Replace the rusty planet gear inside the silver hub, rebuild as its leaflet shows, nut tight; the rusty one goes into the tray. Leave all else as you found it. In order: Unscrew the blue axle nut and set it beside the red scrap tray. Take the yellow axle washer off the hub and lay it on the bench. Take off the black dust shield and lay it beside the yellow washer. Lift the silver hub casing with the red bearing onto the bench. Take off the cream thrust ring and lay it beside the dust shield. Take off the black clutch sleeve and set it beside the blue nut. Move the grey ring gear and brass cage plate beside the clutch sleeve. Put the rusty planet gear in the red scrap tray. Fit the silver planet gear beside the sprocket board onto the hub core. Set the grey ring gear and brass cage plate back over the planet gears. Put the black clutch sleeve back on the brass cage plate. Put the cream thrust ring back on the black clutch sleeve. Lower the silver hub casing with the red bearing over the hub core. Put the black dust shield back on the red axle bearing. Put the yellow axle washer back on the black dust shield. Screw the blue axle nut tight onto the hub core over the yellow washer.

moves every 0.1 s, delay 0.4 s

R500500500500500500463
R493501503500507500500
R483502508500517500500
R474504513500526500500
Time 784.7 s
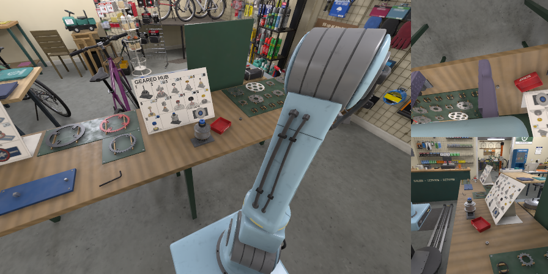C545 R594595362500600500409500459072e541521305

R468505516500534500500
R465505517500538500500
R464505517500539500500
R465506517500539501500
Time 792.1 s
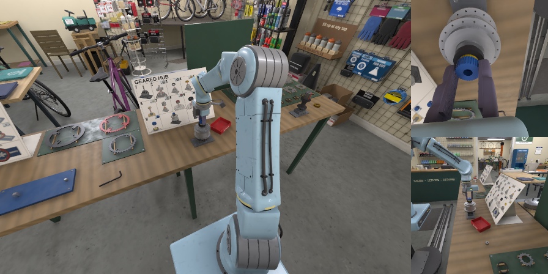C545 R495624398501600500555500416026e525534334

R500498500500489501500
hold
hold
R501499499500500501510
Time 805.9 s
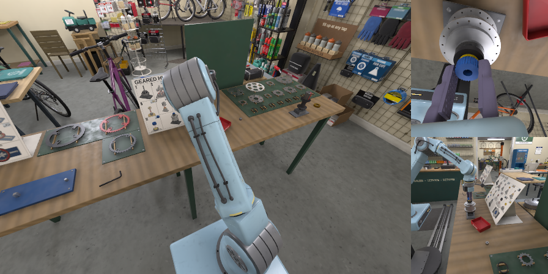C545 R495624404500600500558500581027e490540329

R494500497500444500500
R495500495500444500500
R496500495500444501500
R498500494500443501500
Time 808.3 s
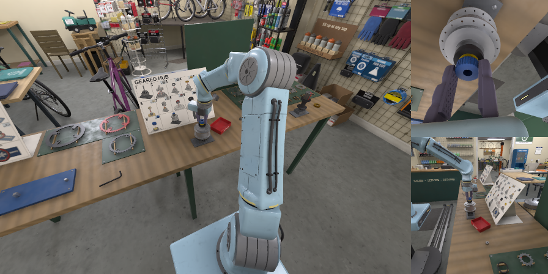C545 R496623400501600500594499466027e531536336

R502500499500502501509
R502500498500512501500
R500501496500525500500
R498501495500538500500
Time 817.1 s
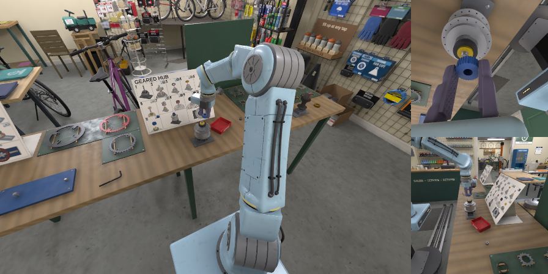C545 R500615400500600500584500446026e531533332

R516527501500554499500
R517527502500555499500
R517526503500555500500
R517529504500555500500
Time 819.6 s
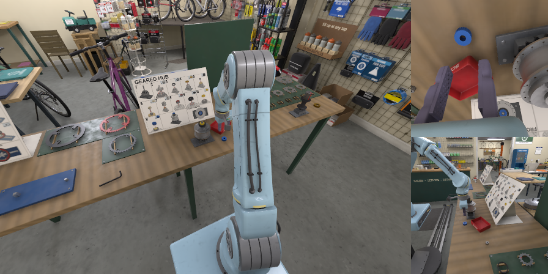C545 R515634401500600501409500458035e520536335

R477506499
R489521499
R497522500
R500516499
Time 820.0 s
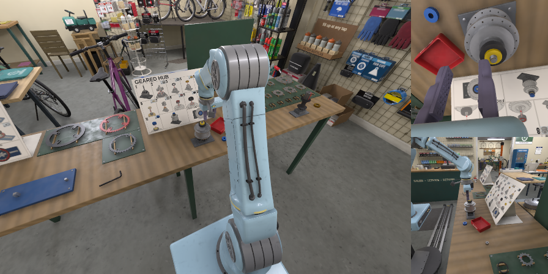C545 R497618400501600500409501458034e513532328

R500508500
hold
R500500500
hold
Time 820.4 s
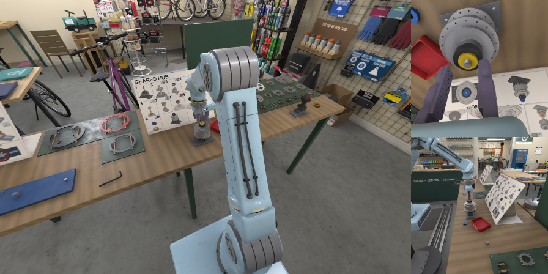C545 R490623399500600500409500458034e510534331

R501500500500500500466
R502500501
R503500501
R502500501
R500498500
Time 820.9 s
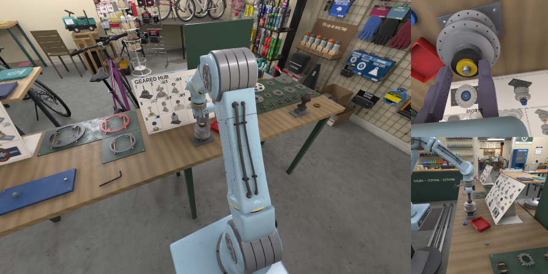C545 R490625400500600500409500458034e509535331

R500487500
R497478499
R487481494
R475493488
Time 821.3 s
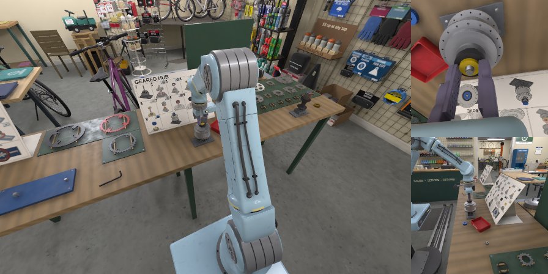C545 R491625400500600500409500458023e510535332

R461506481
R453518477
R454531477
R459541479
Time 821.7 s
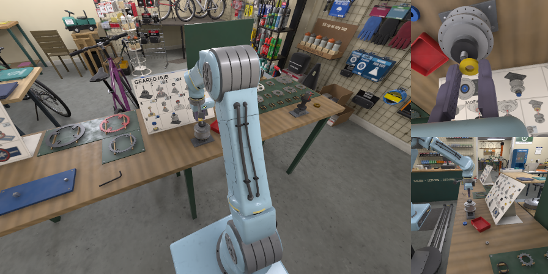C545 R487618398500600500409500458023e509533329

R469550485
R479555490
R490550495
R497539498
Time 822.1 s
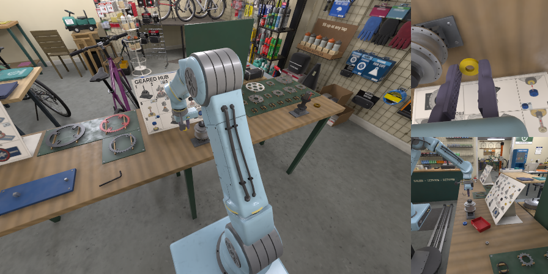C545 R468628389500600500409501458023e501534327

R500527499
R500517500
R500507500
hold
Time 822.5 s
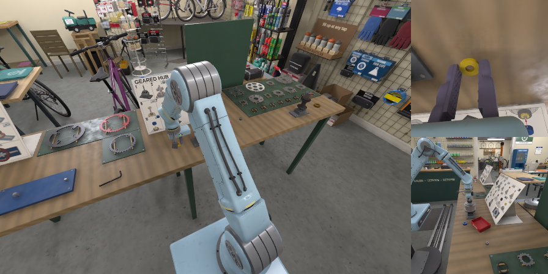C545 R460650385500600500409500458023e491542334

hold
R500500500500500500523
R499499499
R498493499
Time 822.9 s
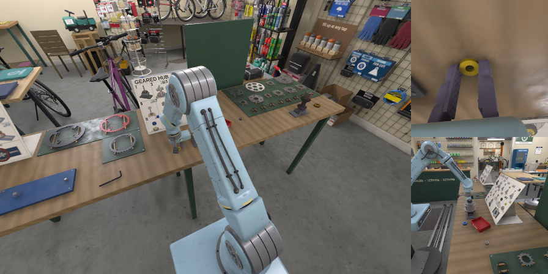C545 R460656385500600500409500458023e489547337

R499484500
R502469501
R505457503
R511451506
R518450510499500500500
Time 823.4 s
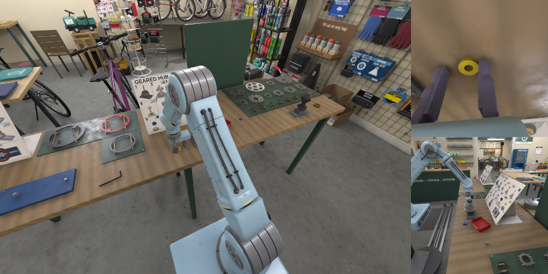C545 R459655384500600500409500458045e489546336

R527453514
R533460516
R538469519
R540477520
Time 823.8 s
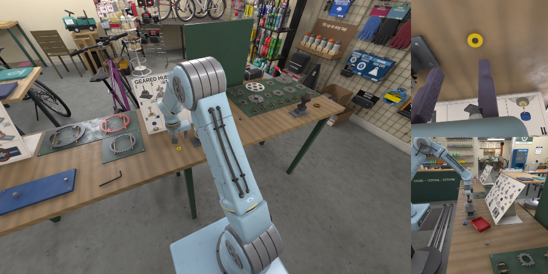C545 R462638386500600501409500458046e495538330

R535490518
R528503514
R516517508
R507524503
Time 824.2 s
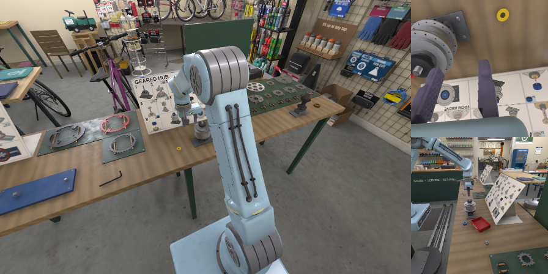C545 R476620393500600500409500458046e504532326

R501521501
R500514500
R500507500
hold
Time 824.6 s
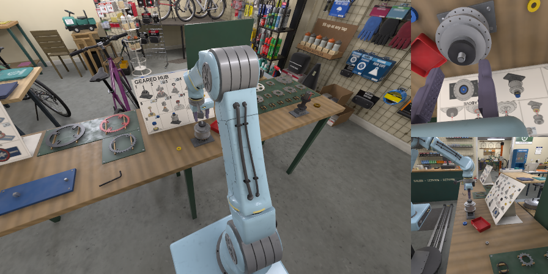C545 R488620399500600500409500458046e509533330

R500500500
hold
R500500500500500500460
R501500501500500500460
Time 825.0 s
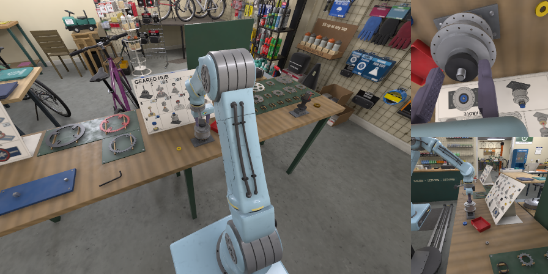C545 R488627399500600500409500458046e509535332

R502500501500500500460
R501500501500500500462
R501498500
R500486500
R498475500
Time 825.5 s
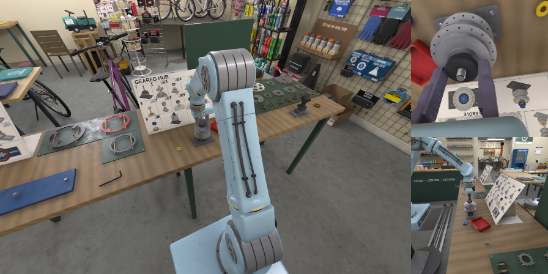C545 R489627399500600500409500458038e509535332

R489477499
R478487499
R464505499
R454522498
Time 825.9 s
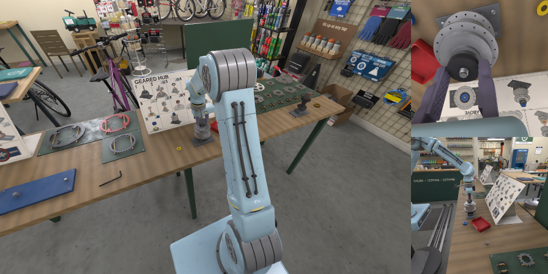C545 R489625399500600500409500458037e509535331

R449534498
R452539497
R460547497
R470552498
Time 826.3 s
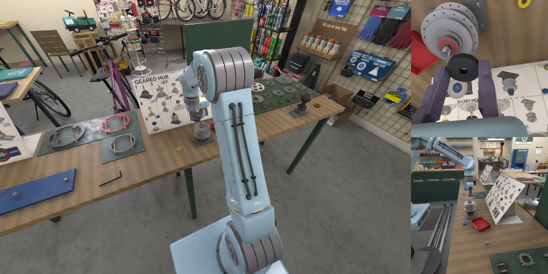C545 R480619399500600500409500459037e505535330

R483549499
R493540499
R498527499
R499516500
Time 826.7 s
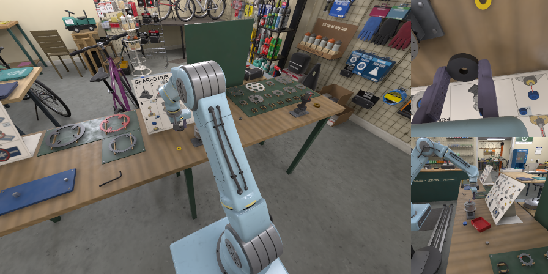C545 R458639398500600500409500458037e490547339

R500508500
hold
hold
R500500500500500500511
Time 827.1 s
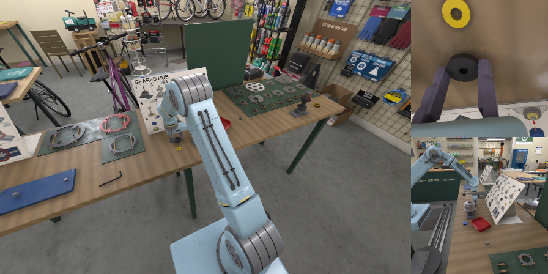C545 R455654397500600500409500458037e487553343

R499499500
R499492500
R500481500
R503466500
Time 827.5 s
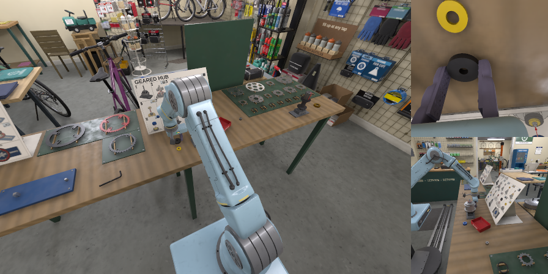C545 R454656398500600500409500458037e486554343

R507454500
R515448501
R524447501
R534453502
